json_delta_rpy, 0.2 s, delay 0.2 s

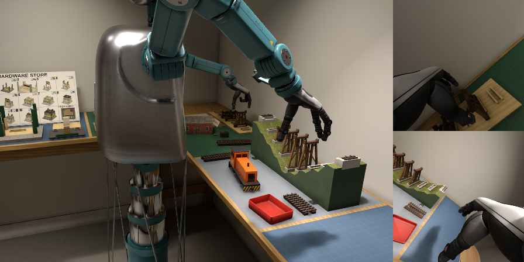R 372 -429 307, 0 0 -100, 100 0 0, 96, tips 15 -12 123, 21 106 124, 4 106 125. L 571 544 126, 1 0 -100, -99 -14 -1, 52, tips 15 -1 125, 15 -93 125, 6 -44 74. Base. Camera -95 -1207 608, 22 92 -32, 97 -23 2

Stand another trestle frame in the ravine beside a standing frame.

{"left": {"position": {"x": 0.2, "y": -0.2, "z": -9.6}, "grip": 0.44, "thumb": {"thumb_x": 0.1, "thumb_y": -2.7, "thumb_z": 0.0}, "index": {"index_x": 0.0, "index_y": 3.8, "index_z": 0.0}}}
